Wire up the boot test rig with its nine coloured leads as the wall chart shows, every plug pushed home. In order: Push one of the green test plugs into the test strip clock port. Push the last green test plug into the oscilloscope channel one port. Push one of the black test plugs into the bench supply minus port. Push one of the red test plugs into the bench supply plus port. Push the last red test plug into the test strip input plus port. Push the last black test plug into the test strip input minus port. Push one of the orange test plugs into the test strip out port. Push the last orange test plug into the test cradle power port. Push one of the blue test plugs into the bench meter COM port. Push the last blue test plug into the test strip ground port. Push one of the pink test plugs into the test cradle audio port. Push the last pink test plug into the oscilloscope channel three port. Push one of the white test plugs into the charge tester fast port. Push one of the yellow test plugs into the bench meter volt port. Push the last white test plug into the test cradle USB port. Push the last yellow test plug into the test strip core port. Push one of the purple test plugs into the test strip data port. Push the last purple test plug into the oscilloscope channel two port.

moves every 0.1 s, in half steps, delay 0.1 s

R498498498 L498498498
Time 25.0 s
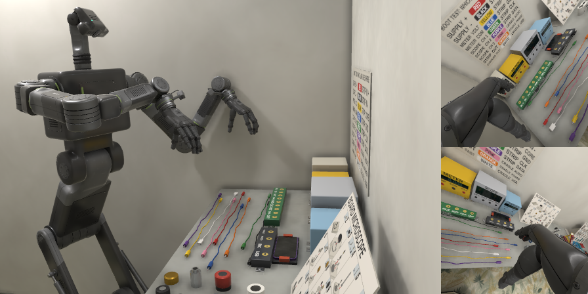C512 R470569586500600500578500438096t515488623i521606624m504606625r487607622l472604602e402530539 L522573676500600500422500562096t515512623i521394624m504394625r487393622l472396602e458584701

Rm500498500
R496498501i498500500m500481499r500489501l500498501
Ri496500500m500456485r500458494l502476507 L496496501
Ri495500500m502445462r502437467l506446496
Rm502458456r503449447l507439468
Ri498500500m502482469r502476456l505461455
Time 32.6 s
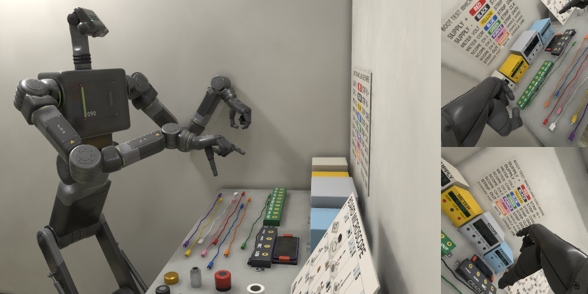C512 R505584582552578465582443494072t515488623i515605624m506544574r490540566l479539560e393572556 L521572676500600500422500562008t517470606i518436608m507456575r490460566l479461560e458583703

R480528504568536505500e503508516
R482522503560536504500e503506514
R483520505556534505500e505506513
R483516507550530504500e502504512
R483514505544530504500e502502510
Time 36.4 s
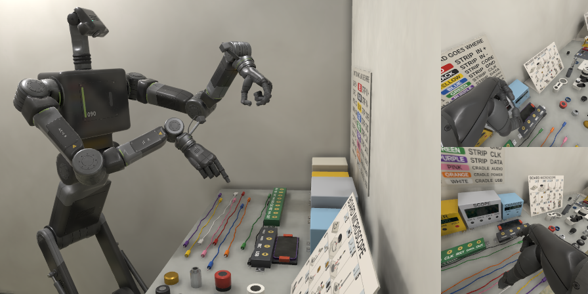C512 R496596587542587525551500414072t515488623i515606624m506544574r490540566l479539560e394575563 L526533561480593468419502558008t517470606i518436608m507456575r490460566l479461560e481537643

L480410431500480482500e479404455
Re500500500 L487412445498480480500e477410466
L492414459496480478500e477418474
L497418472494480481500e476426482
L496422480494482481500e474436483
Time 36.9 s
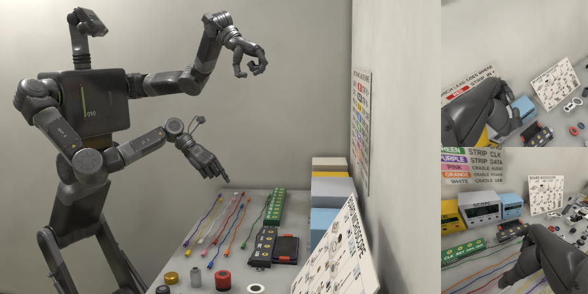C512 R496596587542587525551500414072t515488623i515605624m506544574r490540566l479539560e394575563 L524510543501594466411517543008t517470606i518436608m507456575r490460566l479461560e476512632

L500432488495484483500e475450487
L498446492495488487500e478464490
L500456498496490491500e483470495
L498470500496494493500e491480496
L498484500497496496500e494492499
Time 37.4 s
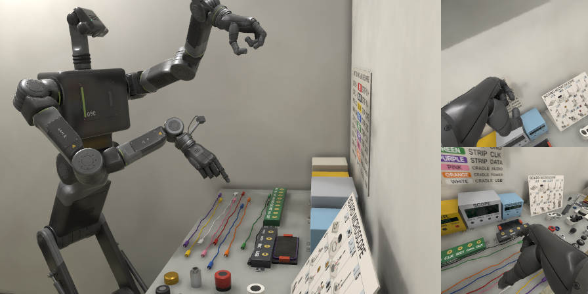C512 R496596587542587525551500414072t515488623i515606624m506544574r490540566l479539560e394575563 L524494540519591463409530530008t517470606i518436608m507456575r490460566l479461560e471499629

hold
hold
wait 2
L496498503
L497498505
hold
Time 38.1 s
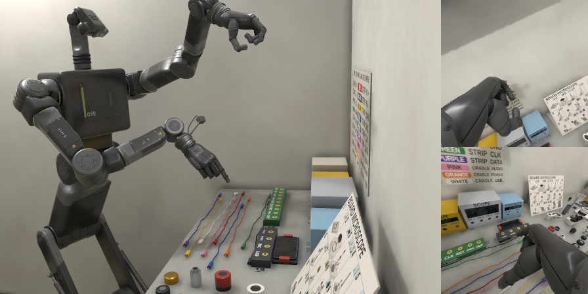C512 R496596587542587525551500414072t515488623i515606624m506544574r490540566l479539560e394575563 L525492540521591463409532528008t517470606i518436608m507456575r490460566l479461560e470498629

hold
hold
R498502500e504494491 L496502501
R498512500e506496480 L496514501e496522493
R498526500e507514482 L498530500e495544487
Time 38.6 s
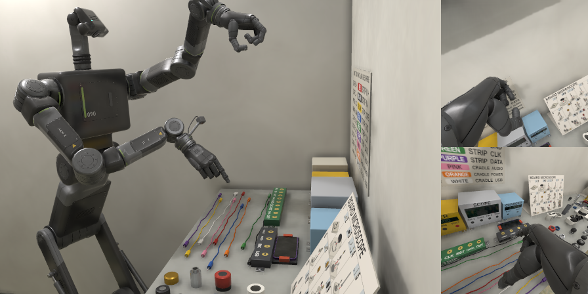C512 R496596588542587525551500414072t515488623i515606624m506544574r490540566l479539560e394575562 L525492540521590463409532528008t517470606i518436608m507456575r490460566l479461560e470498629

R498542500e503536493 L498544498e497560484
R498552498e500546500 L498552500e502566487
R498548500e500546500 L496548501e502560489
R498544500e502546500 L498542500e502554489
R498538500500500500500e504544497 L498538500e500550490
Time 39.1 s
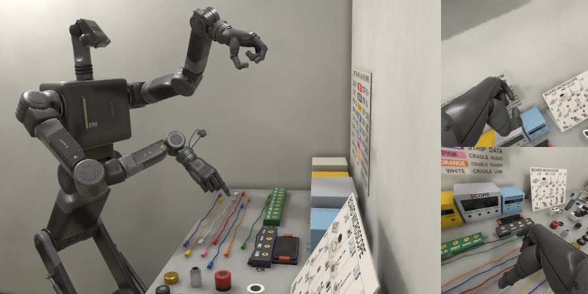C512 R496609587542587525551500414072t515488623i515606624m506544574r490540566l479539560e394584560 L525505540520591463409532528008t517470606i518436608m507456575r490460566l479461560e471514626

R496536501e505544497 L498538500e502548489
R498536500e505546497 L496538501e502550489
R498540500e505548497 L496540501e504554489
R498540500e505548497 L496540501e504556487
R498534500e507546495 L496534503e501552485
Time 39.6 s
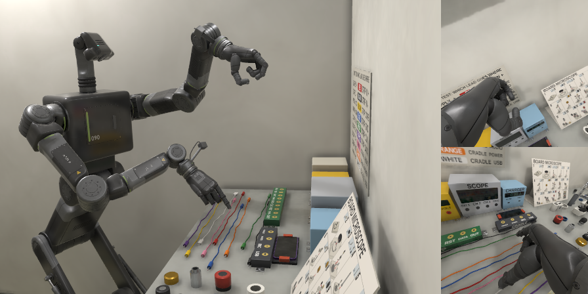C512 R496620587541588525551500414072t515488623i515606624m506544574r490540566l479539560e395596559 L525517540520591463409532528008t517470606i518436608m507456575r490460566l479461560e472528624

R498520500e511538494 L495518503e497538484
Re507520496 L495502503e495518487
hold
R498494502
hold
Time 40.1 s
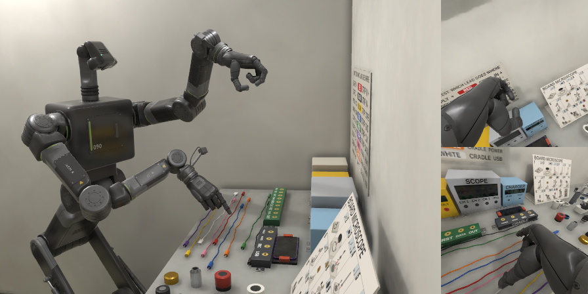C512 R496624587542587525551500414072t515488623i515606624m506544574r490540566l479539560e397604558 L525520540521590463410532528008t517470606i518436608m507456575r490460566l479461560e472537621

hold
E498499
E481491
E453477
E423463
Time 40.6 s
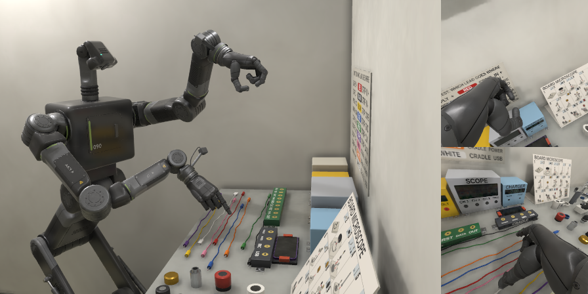C512 R496624587541588525551500414072t515488623i515606624m506544574r490540566l479539560e397604558 L525520540521591463409532528008t517470606i518436608m507456575r490460566l479461560e472537621

E408456
E413458
E439471
hold
hold
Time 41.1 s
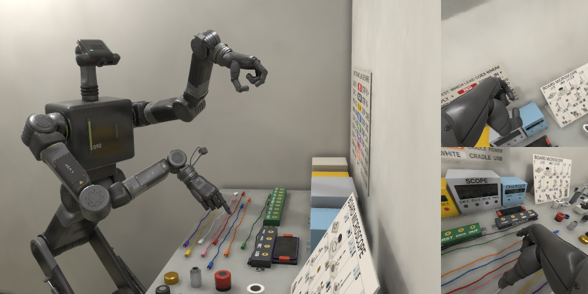C512 R496624587541588525551500414072t515488623i515606624m506544574r490540566l479539560e397604558 L525520540521591463409532528008t517470606i518436608m507456575r490460566l479461560e472537621

hold
hold
hold
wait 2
B502500505
B506499514
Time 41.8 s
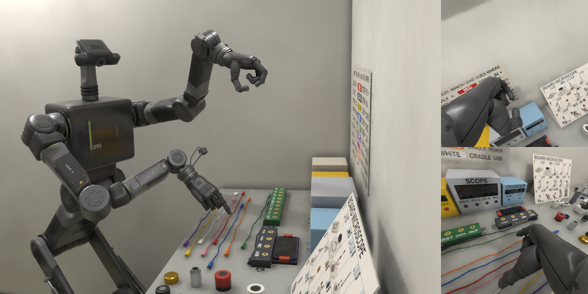C512 R496624588541588525551500414072t515488623i515606624m506544574r490540566l479539560e397604558 L525520540521591463409532528008t517470606i518436608m507456575r490460566l479461560e472537621

L498498501 B511498527
B515497538
B520497548
B524496557
B527496566
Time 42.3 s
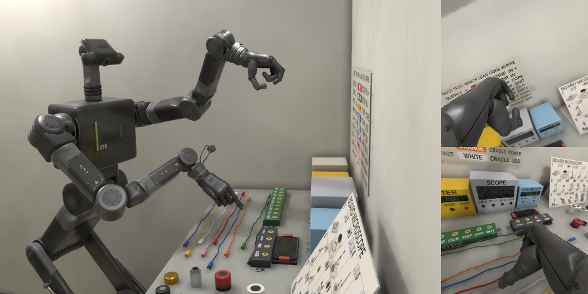C512 R507624598538587530562500422072t515488623i515606624m506544574r490540566l479539560e410604556 L542520555525591466407532516008t517470606i518436608m507456575r490460566l479461560e478537627

B528496572
B530496576
B532496578
R498498501 B532496579
B531496576
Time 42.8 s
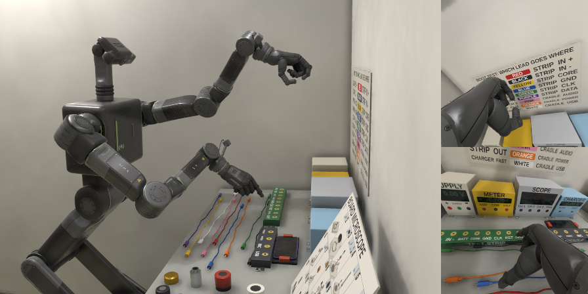C512 R525624626528587540582500442072t515488623i515606624m506544574r490540566l479539560e443604558 L571520594534590474406532489008t517470606i518436608m507456575r490460566l479461560e489537644

B529496572
B527496567
B524497559
B521497550
B516497541
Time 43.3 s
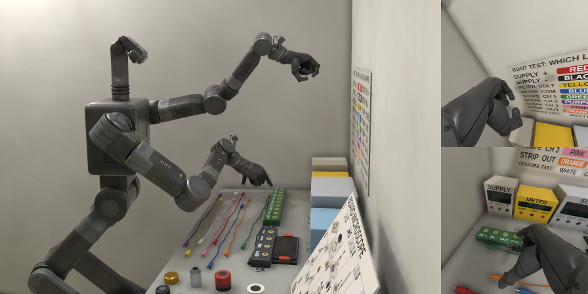C512 R535624654517588545593500464072t515488623i515606624m506544574r490540566l479539560e473604568 L587520634539590483412532466008t517470606i518436608m507456575r490460566l479461560e495537664

B511498529
B507499517
hold
hold
hold
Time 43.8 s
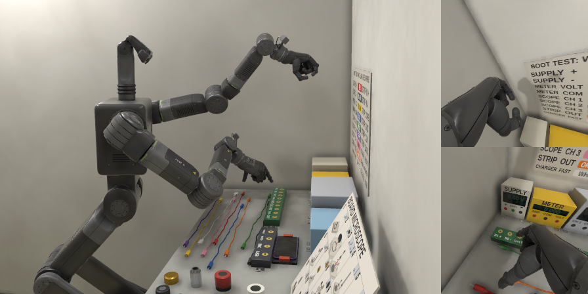C512 R536624663514588546596500471072t515488623i515606624m506544574r490540566l479539560e483604574 L590520647540591486414532459008t517470606i518436608m507456575r490460566l479461560e496537671

hold
hold
hold
hold
hold
R495506514498498506500e509486511
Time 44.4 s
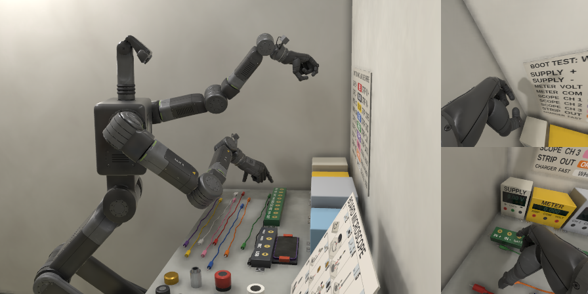C512 R537624662514588546596500471072t515488623i515606624m506544574r490540566l479539560e483604574 L590520647540591486414532459008t517470606i518436608m507456575r490460566l479461560e496537671

R494518530495498510500e520472523
R495526540493498514500e526462534
R495532544493498516500e523458538
R496536530495498510500e518468525
R499540514498498506500e511480511
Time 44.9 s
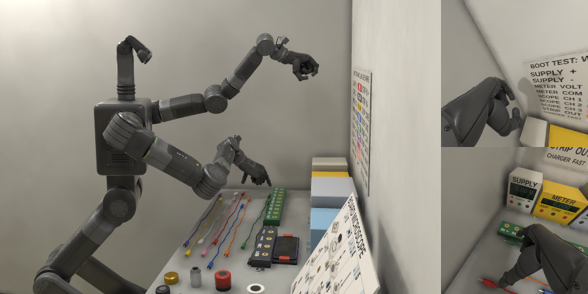C512 R535630670504590543596508473072t515488623i515606624m506544574r490540566l479539560e488597581 L590520647540591486414532459008t517470606i518436608m507456575r490460566l479461560e496537671

R500534504e506490502
R502522500e504492500
R500512498
hold
hold
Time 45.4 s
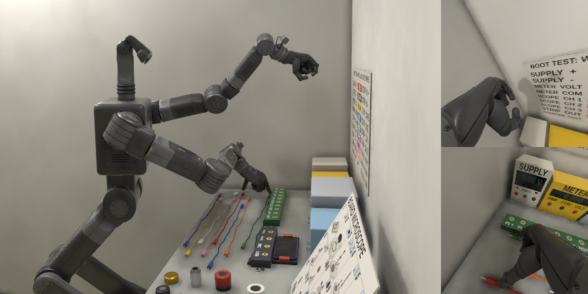C512 R536638672502591542596510473072t515488623i515606624m506544574r490540566l479539560e490594582 L590520647540591486414532459008t517470606i518436608m507456575r490460566l479461560e496537671

hold
R498498498
R502498498e506492498
R504498498e510486499
R504498498e510484499
R504500496e508486499
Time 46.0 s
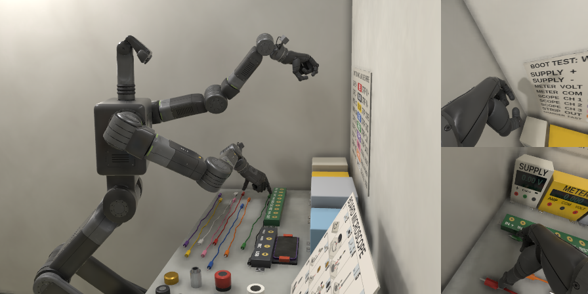C512 R536638672502591542596510474072t515488623i515606624m506544574r490540566l479539560e491592582 L590520647540591486414532459008t517470606i518436608m507456575r490460566l479461560e496537671

R504500496e508486499
R504498496e510486499
R506498496e510486499
R498498500i500503499e498502502
hold
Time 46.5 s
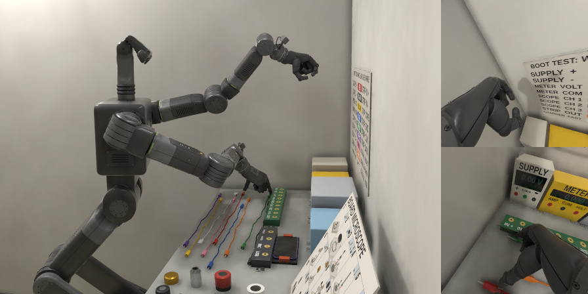C512 R538639672502591542596510474070t515488623i515602625m506544574r490540566l479539560e493589581 L590520647540591486414532459008t517470606i518436608m507456575r490460566l479461560e496537671

Ri500505498
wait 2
Ri500505498
hold
R498500498i500506498
R498504498
R498506498i500506498
R500506498i500506498
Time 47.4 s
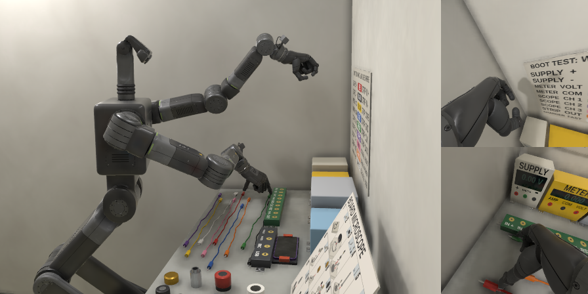C512 R537639672502591542596510474071t515488623i515605624m506544574r490540566l479539560e492590581 L590520647540590486414532459008t517470606i518436608m507456575r490460566l479461560e496537671

R500504498
hold
hold
hold
R498500498
R494500500
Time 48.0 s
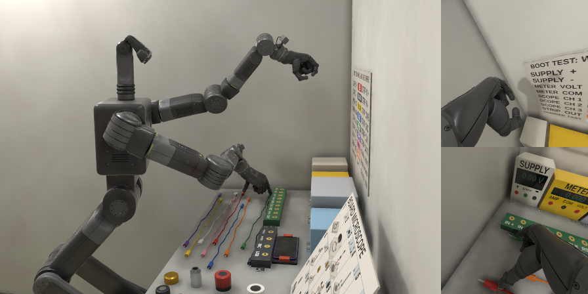C512 R537640672502591542596510474072t515488623i516606624m506544574r490540566l479539560e492590581 L590520647540591486414532459008t517470606i518436608m507456575r490460566l479461560e496537671

R490500499i499505498
R484500501
R482500503i499502499
R480498505i499499500
R480498505i499497501
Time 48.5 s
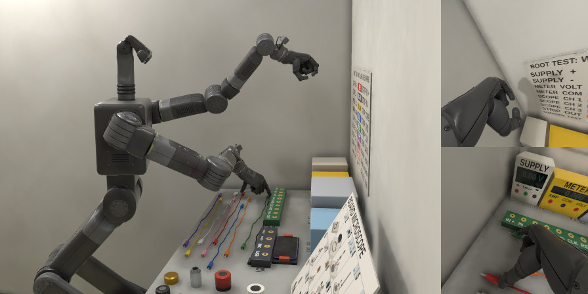C512 R534641672502591542596510473075t515488623i515611621m506544574r490540566l479539560e491591581 L590520647540591486414532459008t517470606i518436608m507456575r490460566l479461560e496537671

R480500505i500496502
R486500503i500496502
Ri500495502
Ri500495502
hold
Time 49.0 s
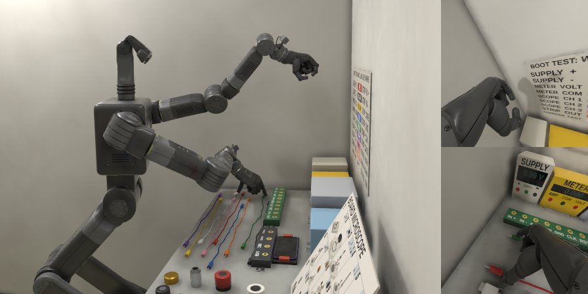C512 R531641673502591542596510474072t515488623i515606623m506544574r490540566l479539560e490592582 L590520647540591486414532459008t517470606i518436608m507456575r490460566l479461560e496537671

hold
hold
Ri500501500
hold
R498498500
R492498501e502496502
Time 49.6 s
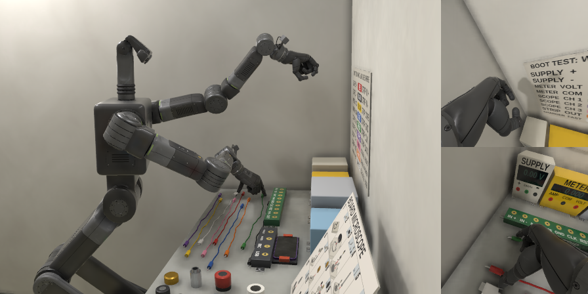C512 R531641673502591542596510474071t515488623i515605624m506544574r490540566l479539560e490592582 L590520647540591486414532459008t517470606i518436608m507456575r490460566l479461560e496537671

R484500503e506492502
R482500503500502500500e506490502
R484500503e504492502
R490498501e502494500
hold
